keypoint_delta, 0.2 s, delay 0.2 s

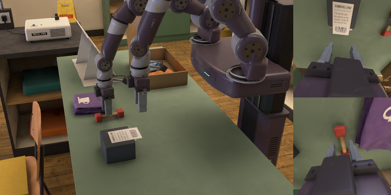R -181 765 1345, 0 100 1, -37 -1 93, 43. L -28 626 1137, 0 100 -1, -21 1 98, 56. Base. Camera 815, 0 47 89, 100 1 0

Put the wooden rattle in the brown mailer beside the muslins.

R507502503501500499501500499 L500500500 B500500500
